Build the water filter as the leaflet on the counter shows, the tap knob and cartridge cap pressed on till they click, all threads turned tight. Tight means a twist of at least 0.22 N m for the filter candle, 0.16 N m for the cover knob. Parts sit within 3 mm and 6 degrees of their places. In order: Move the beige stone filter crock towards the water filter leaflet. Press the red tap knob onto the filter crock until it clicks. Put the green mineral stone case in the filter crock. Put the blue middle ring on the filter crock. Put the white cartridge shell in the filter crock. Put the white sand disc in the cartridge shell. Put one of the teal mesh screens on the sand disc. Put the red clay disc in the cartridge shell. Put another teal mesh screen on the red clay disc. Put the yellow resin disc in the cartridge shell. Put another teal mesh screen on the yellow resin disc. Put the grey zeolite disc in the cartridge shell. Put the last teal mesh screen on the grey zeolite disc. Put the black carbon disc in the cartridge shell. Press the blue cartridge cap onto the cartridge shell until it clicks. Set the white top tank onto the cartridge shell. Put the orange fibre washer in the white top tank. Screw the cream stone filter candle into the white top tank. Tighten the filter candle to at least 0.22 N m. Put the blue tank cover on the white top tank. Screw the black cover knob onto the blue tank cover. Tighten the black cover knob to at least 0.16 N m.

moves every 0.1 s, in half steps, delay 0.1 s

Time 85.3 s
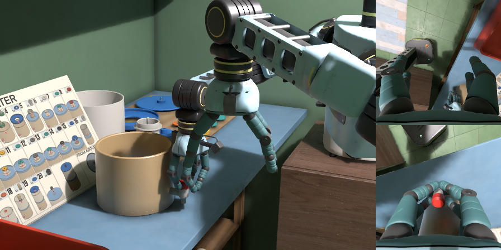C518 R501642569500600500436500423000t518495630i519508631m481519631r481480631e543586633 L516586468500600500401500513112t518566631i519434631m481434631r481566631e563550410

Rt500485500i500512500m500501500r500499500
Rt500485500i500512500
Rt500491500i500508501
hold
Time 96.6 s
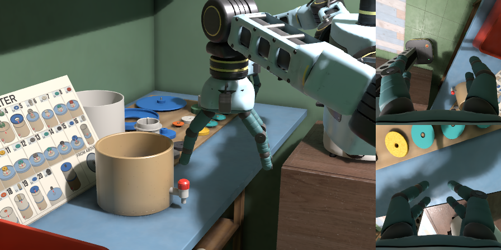C518 R546629717499600501564500577034t518475631i519525631m481525632r481476631e599554665 L514586473500600501401500513112t518566631i519434631m481434631r481566631e560550414

B534454500
B537450500
B538448500
B538448500
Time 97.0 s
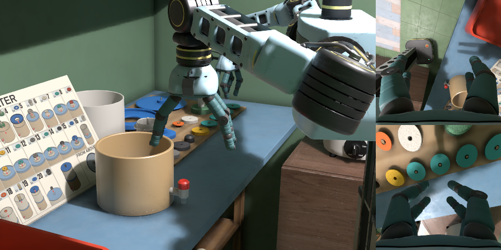C518 R533631739499600500564501577034t518475631i519525631m481525632r481476631e587554684 L500586495500600500401500513112t518566631i519434631m481434631r481566631e548550434

B536451499
B532457499
B527465500
B520473500
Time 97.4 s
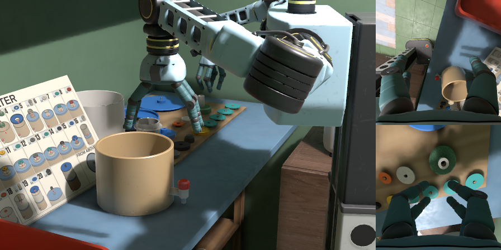C518 R520631761499600500564501577034t518475631i519525631m481525632r481476631e574554706 L487586517500600500401500514112t518566631i519434631m481434631r481566631e534550455

B512483500
hold
hold
hold
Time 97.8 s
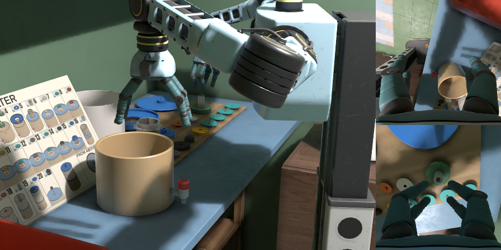C518 R516631767499600500564501577034t518475631i519525631m481525632r481476631e569554714 L483586523500600500401500513112t518566631i519434631m481434631r481566631e530550464

hold
hold
hold
hold
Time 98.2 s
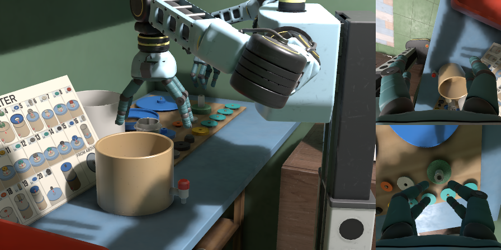C518 R516631766499600500564501577034t518475631i519525631m481525632r481476631e569555714 L483586522500600500401500513112t518566631i519434631m481434631r481566631e529550464

hold
hold
hold
hold
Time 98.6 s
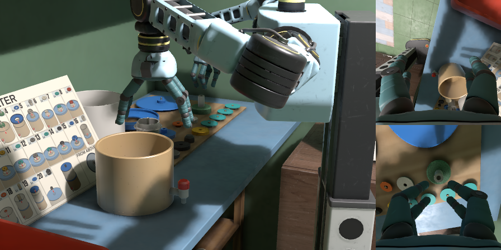C518 R516631766499600500564501577034t518475631i519525631m481525632r481476631e569554714 L484586522500600500401500513112t518566631i519434631m481434631r481566631e529550464

hold
hold
R504516499
R505536497500500498500
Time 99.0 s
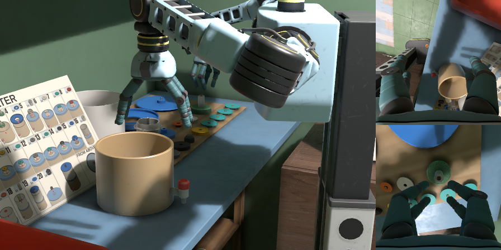C518 R516631766499600500564501577034t518475631i519525631m481525632r481476631e569554714 L483586522500600500401500513112t518566631i519434631m481434631r481566631e529550464

R505560497
R504570499
R504564499
R504548499
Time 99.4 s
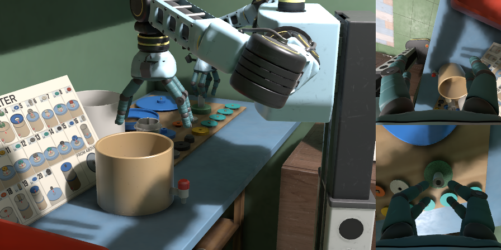C518 R517640766500600500564500577034t518475631i519525631m481525632r481476631e566557714 L483586522500600500401500513112t518566631i519434631m481434631r481566631e529550464

R504528499
hold
hold
R501500496t500506500i500495500m500494500r500506500
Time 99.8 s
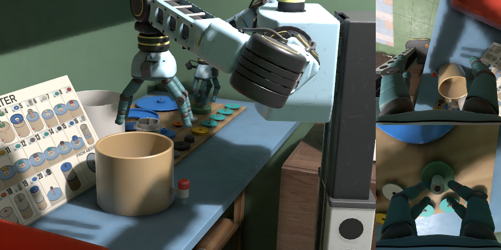C518 R517645767500600500564500577034t518475631i519525631m481525632r481476631e564559715 L483586522500600500401500513112t518566631i519434631m481434631r481566631e529550464

hold
Rt500506500i500495500m500494500
Rt500506500i500495500m500493500r500506500
Rt500506500i500495500m500494500r500506500
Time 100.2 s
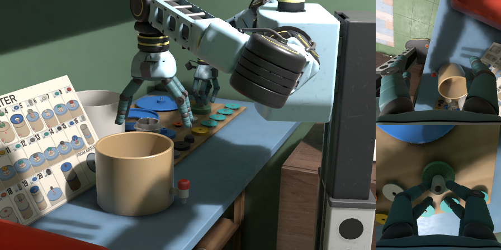C518 R517645766500600500564500577023t518481631i519520631m481519632r481481631e564559715 L483586522500600500401500513112t518566631i519434631m481434631r481566631e529550464

Rt500501500i500495500m500494500r500506500
Ri500499500m500494500r500506500
Rm500494500r500506500
Ri500500499m500494499r500506499
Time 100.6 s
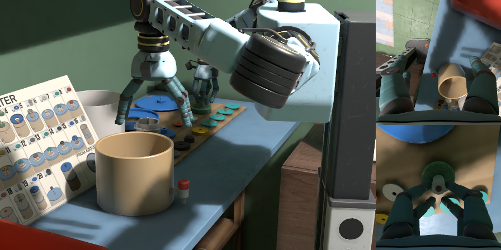C518 R517645766500600500564500577021t518482632i519519632m481512632r481488631e564559715 L483586522500600500401500513112t518566631i519434631m481434631r481566631e529550464

Rm500494499r500506499
Rm500494500r500505500
Rt500505498i500494498m500496498r500504498
Rt500511496i500485495m500489494r500511494
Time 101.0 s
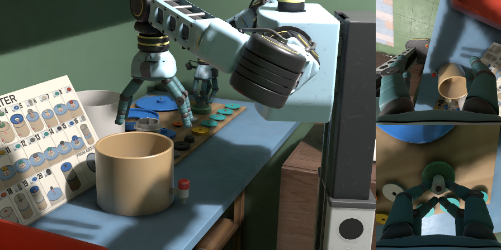C518 R517645766500600500564500577022t518482632i519519631m481507632r481493631e564559715 L483586522500600500401500513112t518566631i519434631m481434631r481566631e529550464

Rt500515494i500478491m500481489r500518489
Rt500516494i500476490m500480488r500520489
Rr500519489
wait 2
R501470494
R498448483
R489436448
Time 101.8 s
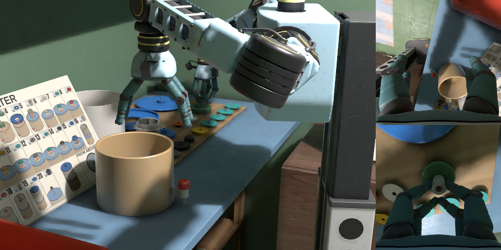C518 R517645766500600500564500577017t518484631i519518631m481505630r481495630e565559715 L483586522500600500401500513112t518566631i519434631m481434631r481566631e529550464

R479440409
R472450377
R468458360
R465464355e531472488
